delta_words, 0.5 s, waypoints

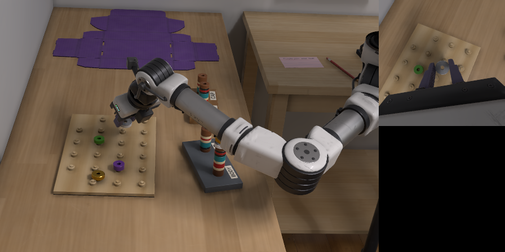R -107 801 1320, -32 80 51, 79 -7 61, 31. Base. Camera 866, 3 52 85, 100 -6 0

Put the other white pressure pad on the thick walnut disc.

R right 49 up 63 near 17 tipnear 3 ccw 20 tipright 2 close 7
